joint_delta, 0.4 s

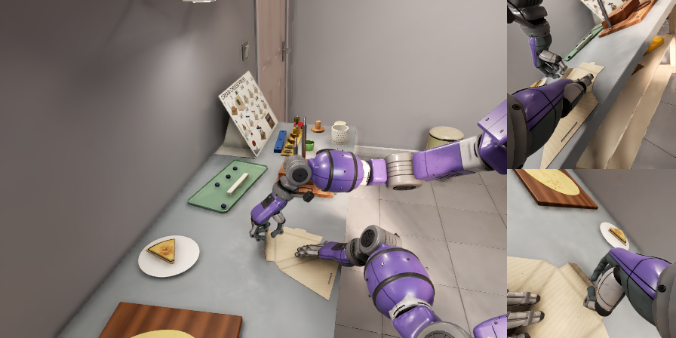R joints 60 38 -30 74 53 -66 -11, 592 -293 22, -8 -3 -100, 93 36 -8, 5, tips 17 33 106, 18 62 109, 6 44 74, -10 40 66. L joints 67 0 -85 86 15 -62 51, 415 -210 -22, 7 -6 -100, -76 64 -9, 30, tips 56 -104 74, 26 -143 98, 4 -154 101, -18 -145 97. Torso joints 476. Base. Camera 526 537 703, 11 -87 -48, -99 -10 -3

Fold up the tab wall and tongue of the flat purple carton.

R467542542506593537385521t498485501i499513498m501500500r500499500 L505490499472543487480486t500500500i501496494m501527522r500500500 B500500500
